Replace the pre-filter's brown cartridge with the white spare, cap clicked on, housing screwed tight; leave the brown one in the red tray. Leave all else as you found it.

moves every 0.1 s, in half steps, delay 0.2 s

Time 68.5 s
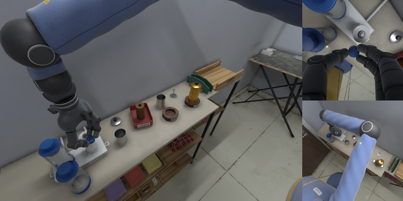C542 R438607323501600499526500596018t500479676i515520678m485520678e529486372

R483510511
R496512499
R498502498
hold
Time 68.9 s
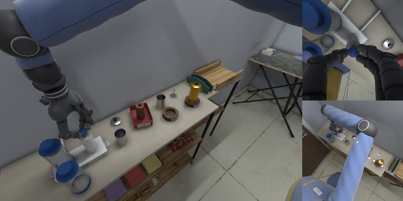C542 R431606329501600499526500596018t500479676i515520678m485520678e526486369

hold
R501500496
R501504496
R501506496
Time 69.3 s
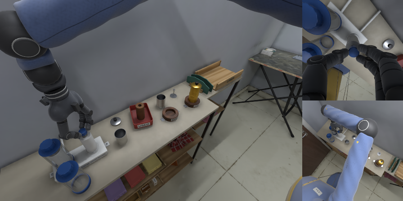C542 R431606329500600500526500596018t500479676i515520678m485520678e526486369

R501508496
R501508496
R500508498
R500508498
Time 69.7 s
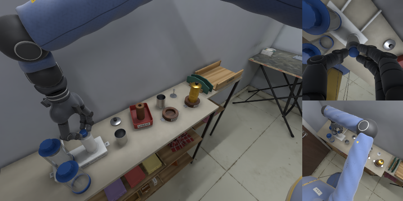C542 R431608329500600500526500596018t500479676i515520678m485520678e526487369

R501508496
R501508496
R501508496
R501508496
